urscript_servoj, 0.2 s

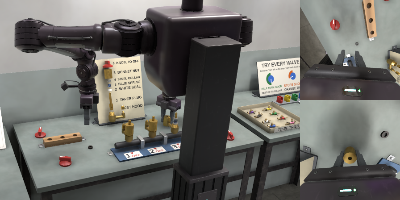R joints 81 30 -125 94 -51 -11 33, 415 -151 27, 0 0 -100, -87 -49 0, 35. L joints 97 76 -124 132 -68 -16 -150, 301 284 156, 0 0 -100, 93 -38 0, 32. Torso joints 846. Base. Camera -1121 741 896, 82 -42 -40, -43 -90 6
servoj([1.4069, 0.5221, -2.1799, 1.6340, -0.8838, -0.1860, 0.5845]) # right
rq_move(174) # right
servoj([1.6965, 1.3205, -2.1707, 2.2974, -1.1790, -0.2876, -2.6187]) # left
rq_move(181) # left
set_torso([0.846])
set_base([0.000, 0.000, 0.0000])

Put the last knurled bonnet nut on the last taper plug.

servoj([1.4361, 0.5609, -2.1408, 1.7003, -0.9423, -0.1940, 0.4553]) # right
rq_move(183) # right
servoj([1.6932, 1.3196, -2.1726, 2.2958, -1.1746, -0.2909, -2.6205]) # left
set_torso([0.848])
